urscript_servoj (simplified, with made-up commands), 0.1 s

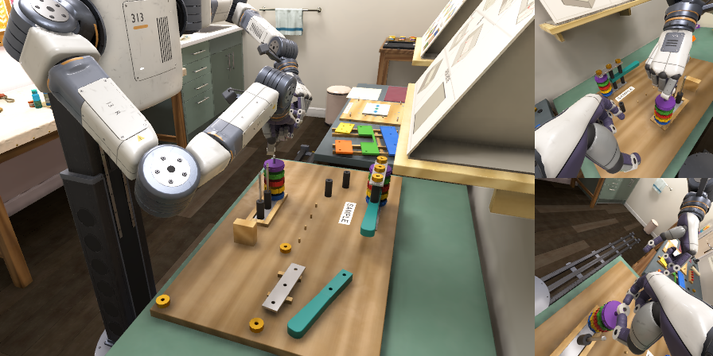R joints 50 13 -68 105 70 -75 -27, 367 109 162, 0 0 -100, -27 96 0, 7, tips 18 31 106, 18 62 108, 7 44 63, -10 42 56, -22 41 51. L joints 86 97 -111 132 92 -30 11, 354 266 194, -17 -39 -91, -92 39 0, 41, tips 15 -8 124, 15 -85 126, 6 -43 74, -10 -40 66, -21 -39 60. Torso joints 798. Base. Camera 687 -747 567, -32 83 -46, 93 36 -1
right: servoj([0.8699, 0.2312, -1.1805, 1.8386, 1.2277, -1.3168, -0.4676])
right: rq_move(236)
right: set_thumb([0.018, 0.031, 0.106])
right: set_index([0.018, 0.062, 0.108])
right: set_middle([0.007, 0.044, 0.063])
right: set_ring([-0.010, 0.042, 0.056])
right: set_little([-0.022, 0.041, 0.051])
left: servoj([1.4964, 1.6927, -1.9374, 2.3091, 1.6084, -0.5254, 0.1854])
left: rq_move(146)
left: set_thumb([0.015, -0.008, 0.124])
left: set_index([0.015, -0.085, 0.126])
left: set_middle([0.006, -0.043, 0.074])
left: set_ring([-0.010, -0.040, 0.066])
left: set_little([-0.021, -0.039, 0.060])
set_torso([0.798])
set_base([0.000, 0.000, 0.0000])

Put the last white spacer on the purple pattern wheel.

right: servoj([0.8711, 0.2087, -1.1866, 1.8043, 1.2145, -1.3036, -0.4748])
right: rq_move(255)
right: set_thumb([0.018, 0.036, 0.104])
right: set_index([0.019, 0.055, 0.105])
left: servoj([1.4964, 1.6925, -1.9376, 2.3089, 1.6094, -0.5245, 0.1849])
left: rq_move(147)
left: set_index([0.015, -0.086, 0.126])
set_base([0.000, 0.000, -0.0002])
